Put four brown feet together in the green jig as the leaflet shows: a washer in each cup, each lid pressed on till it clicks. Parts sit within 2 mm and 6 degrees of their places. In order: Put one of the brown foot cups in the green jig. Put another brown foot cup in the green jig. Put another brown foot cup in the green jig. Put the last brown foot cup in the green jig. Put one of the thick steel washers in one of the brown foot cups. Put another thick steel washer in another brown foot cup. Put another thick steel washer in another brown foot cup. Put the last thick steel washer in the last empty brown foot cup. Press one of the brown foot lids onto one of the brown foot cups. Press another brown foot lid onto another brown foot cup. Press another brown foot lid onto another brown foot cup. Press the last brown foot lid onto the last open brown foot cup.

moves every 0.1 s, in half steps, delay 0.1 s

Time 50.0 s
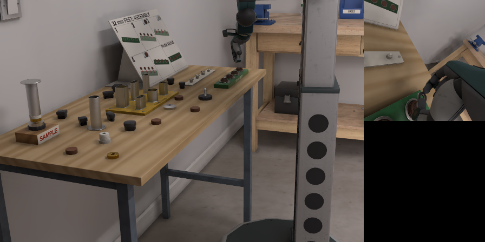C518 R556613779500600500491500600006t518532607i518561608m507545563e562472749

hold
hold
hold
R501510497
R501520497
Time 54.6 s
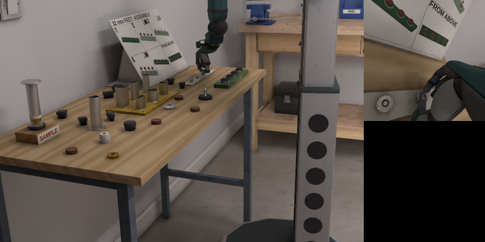C518 R519622777500600500461500592011t517529606i517565608m507544574e537481744

Rt500499499i501495499m500500499
Rt500501500i500496500m500500501
Rt500503500i500496500
hold
Ri500500501
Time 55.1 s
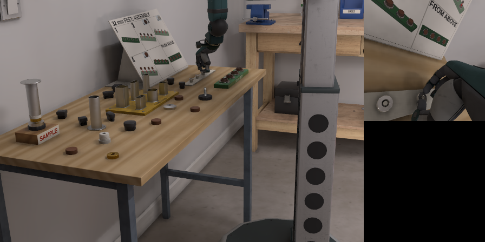C518 R519622777500600500461500592006t517531607i518561608m507544574e537481744

Rt501501499i501498499m500500499
Rt501503498i501495498m500500497
Rt501504497i501494496
Ri501494497m500500497
Rt500506498i501493497m500500497
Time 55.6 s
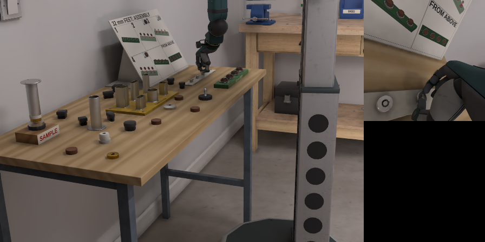C518 R519621777500600500461500592006t518531607i518561608m507544572e537481744

Rm500500497
Rm500500497
hold
R500494500t500506497m500500497
R500480500
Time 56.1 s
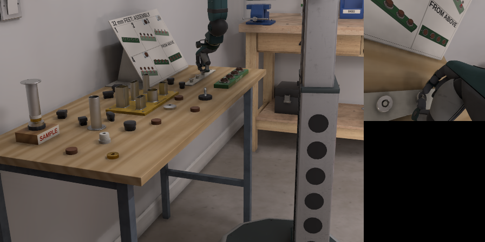C518 R519621776500600500461500592006t518531607i518561608m507544568e537481744

R507466497500502500500m500500497
R522456490500504500500
R543460483500508500500m500501498
R566474472500512500500
R583488465500516500500
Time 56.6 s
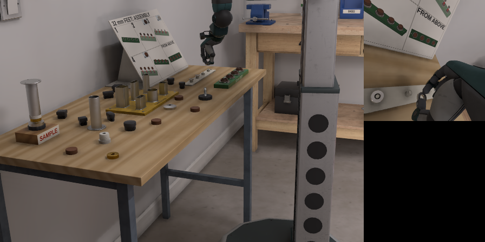C518 R526612774500600500465500594006t518531607i518561608m507545564e540472744

R588496462500518500500
R584502466500518500500
R573508471500518500500
R558512478500514500500
R541516484499510498500
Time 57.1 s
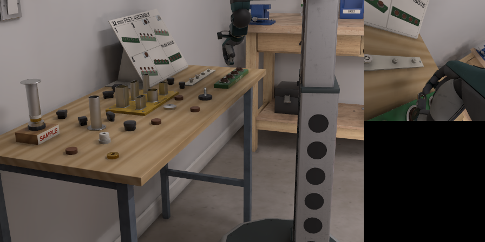C518 R548612764500600501482499598006t518531607i518561608m507545564e555473748

R525512491
R510506498
hold
hold
hold
R501510497
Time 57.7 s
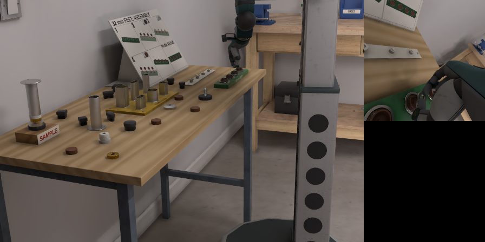C518 R551614763501600500484500599006t518531607i518561608m507545564e557474749

R500518496
R501520497
R501516497t499504497i501494497m500500499
R500508500t500501499i500498499
Rt500499500i500501500m500500501
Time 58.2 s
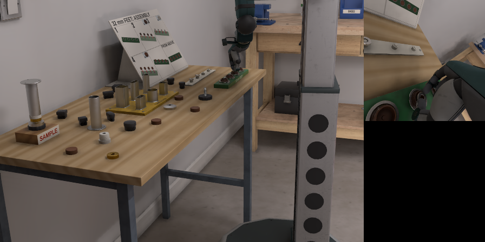C518 R551618762501600500484500599006t518531607i518561608m507545563e557478750

Rt500496501i500503500m500500501
Rt500494501i500506500
Rt500496500i499506500m500499504
Rm500499507
Rt500501499m500499507
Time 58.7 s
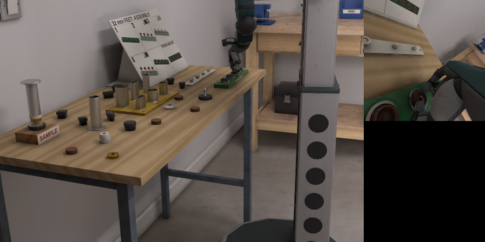C518 R551618762501600500484500599014t518526608i518566608m507545565e557479750

Rm500500506
Ri500500499
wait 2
Rm499500501
R500498500t499498500i500502500
R500486500m500500501
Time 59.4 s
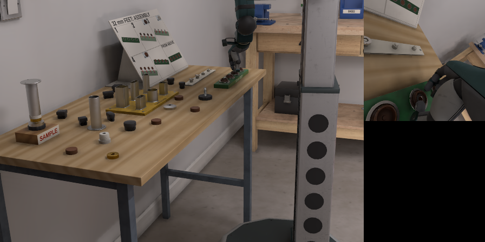C518 R551618762501600500484500599013t518527607i517567607m506544574e557479750

R496474500
R474468501500494500500
R449472499500486500500
R423482500500478500500
R407492498500474500500
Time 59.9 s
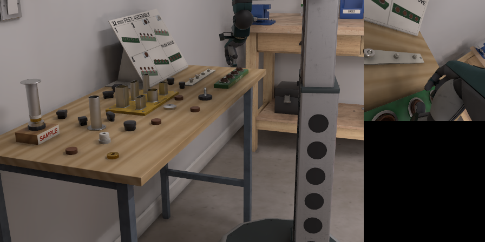C518 R546612762500600500479500598016t517525607i517569607m506544574e553472748

R400498497500474500500
R398502498500476500500
R409506497500478500500
R423512495500482500500
R444516497501488502500
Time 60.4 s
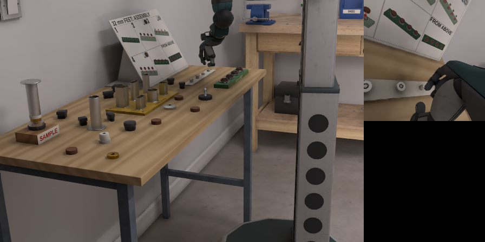C518 R521612762501600500457500590016t517525607i517569607m506544574e535471742

R466518498501494502500
R484512498
hold
R497500499500500500500
hold
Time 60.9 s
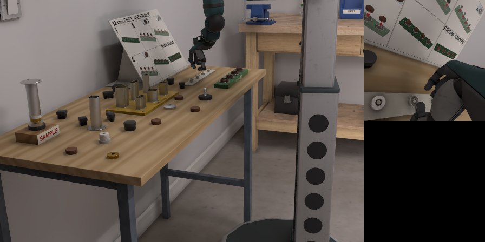C518 R513615762500600501451500587016t517525607i517569607m506544574e529475740

R500502500
R499514498
R499526498
R499528498
R501524497
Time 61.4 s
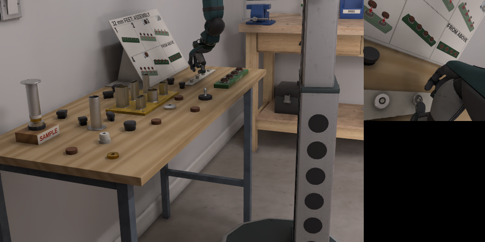C518 R512619761500600500451500587016t517525607i517569607m506544574e529478740

R502514499
hold
hold
Rt501505499i501494500
Rt501505500i501489501
Ri501493500
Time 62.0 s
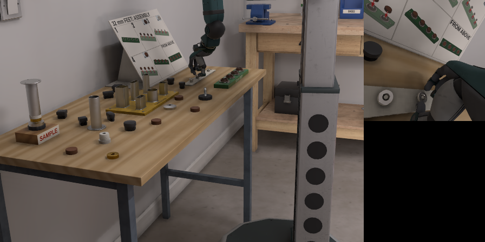C518 R513622761500600501451500587012t517527606i518566608m506544574e529481740

Ri500495500
Rt500501500
Rt500497500i500499500
Rt500499499i501497499m500500499
Rt500501498i501496497m500500497
Ri501497498
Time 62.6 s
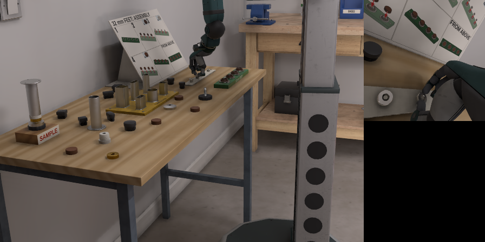C518 R513622761500600501451499587008t518529606i518560608m506544574e529481740

R499500498t500504499i500495498m500500497
Ri501494498m500500497
Ri501493497m500500497
Rt500504498m500500497
Rm500500497
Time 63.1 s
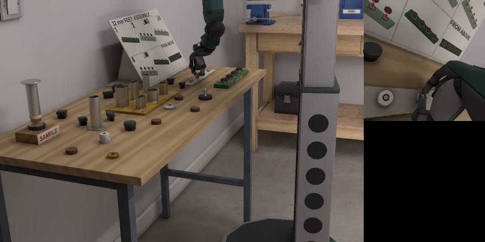C518 R513621761500600500451500587006t518531607i518560608m507544569e529481740

Rm500500497
R500500500
R500488500m500500497
R502474499
R515460493500502500500
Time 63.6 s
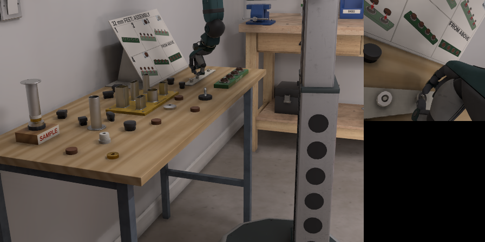C518 R513620761500600500451500587006t518531607i518560609m507544564e529480740

R532454488500506500500m500501499
R556466479500510500500
R576482468500514500500
R586494463500518500500
R587500465500520500500
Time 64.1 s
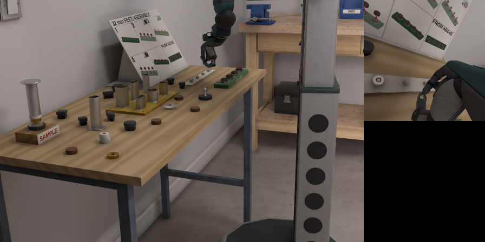C518 R526611755500600501459499591006t518531607i518560608m507545563e535471742

R578506469499518498500
R567508474499516498500
R549512482500512500500
R532516488500508500500
R515512495500504500500
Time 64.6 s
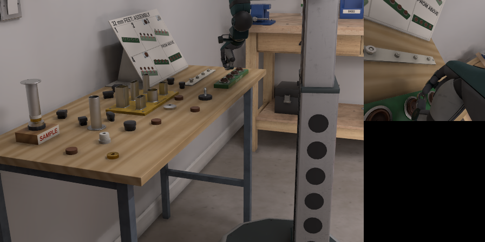C518 R543613748500600500473500596006t518531607i518560608m507545563e547476747

hold
hold
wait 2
R499510498
R498518496
R499520498
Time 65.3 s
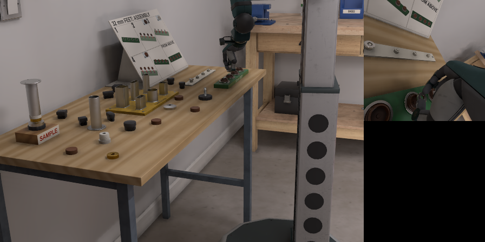C518 R545615748500600501474500597006t518531607i518560608m507545563e548479748

R500516500t500503498i501495497
R500510500t500501499i500498499
Rt500499500i500501500
Rt500496501i500503500
Rt499494501i499506500
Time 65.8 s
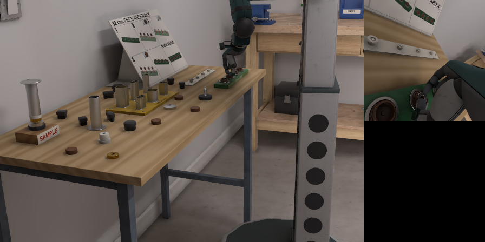C518 R544619747500600500474500597007t518531607i518560608m507545563e548482748

Rt499497500i499506500m500499505
Rt500498499m500498507
Rt500500499m500498508
Ri500500499m500500506
hold
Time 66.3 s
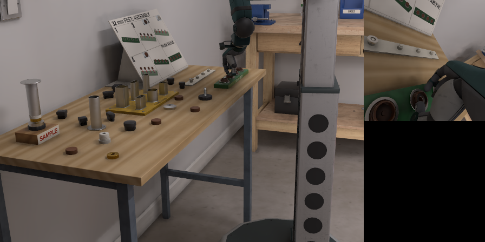C518 R544619747500600500474500597014t517526607i517567608m507543570e548482748

Rt500501500m500501502
hold
hold
R500484500t500498499i500502500m500500501
R497470499500498500500
R475468498500492500500t500498500
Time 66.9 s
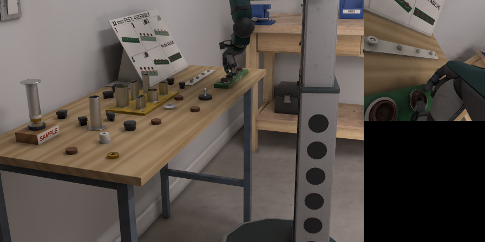C518 R544617747500600501474499597014t517527607i517567607m507544574e548481748

R449472499500484500500
R425482499500476500500
R407492498500472500500
R400498497500472500500
R400502497498474501500
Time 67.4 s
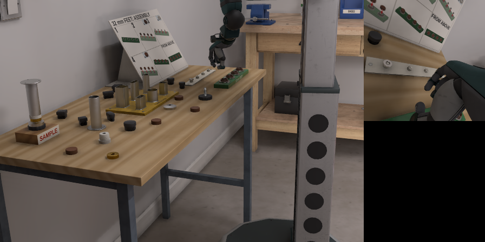C518 R529611747500600501458499591016t517525606i517569608m507544574e536473743

R409506497498478501500
R424510497500482500500
R446516496501488502500
R466518498501492502500
R484512498
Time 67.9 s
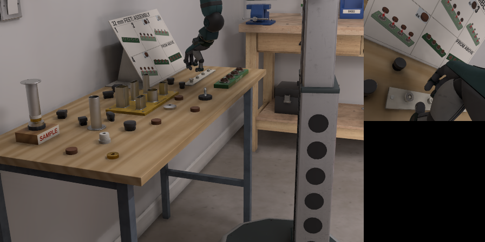C518 R508614747500600500442500581016t517525606i517569608m507544574e521473734

R495504498
hold
hold
R499514498
R501528497
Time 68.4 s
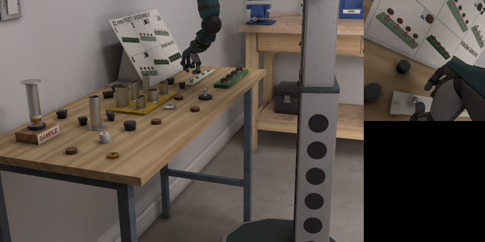C518 R506616747500600501440499580016t517525606i517569608m507544574e520475734

R501530497
R500524500
R500514500
hold
hold
